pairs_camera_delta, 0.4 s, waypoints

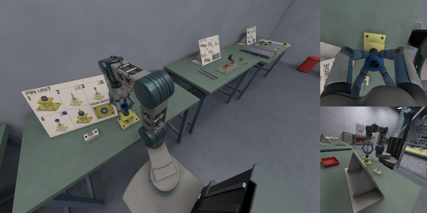R -226 1 669, 0 69 72, -1 72 -69, 43, tips 0 -30 155, 32 0 157, 0 32 157, -31 0 156. Base. Camera 628, 0 -70 -72

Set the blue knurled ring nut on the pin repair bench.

position x=+17 y=-52 z=-34 rotation rx=-0.3 ry=+4.6 rz=+5.0 grip=-15 thumb thumb_x=+0 thumb_y=+21 thumb_z=-10 index index_x=-42 index_y=-2 index_z=-26 middle middle_x=+0 middle_y=-43 middle_z=-27 ring ring_x=+41 ring_y=-2 ring_z=-26 | base forward=+0 left=+0 turn_left=+0.0
